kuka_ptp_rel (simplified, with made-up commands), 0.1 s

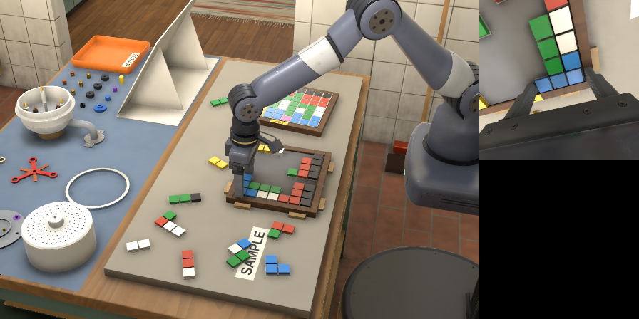R joints -28 55 63 0 61 29, 558 266 56, 0 0 -100, 1 100 0, 84. Torso joints 501. Base. Camera 261 1429 1035, 20 -77 -61, -97 -26 0

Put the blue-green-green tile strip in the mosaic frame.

PTP_REL {A1 0.00, A2 -0.64, A3 0.05, A4 0.00, A5 0.59, A6 0.01}
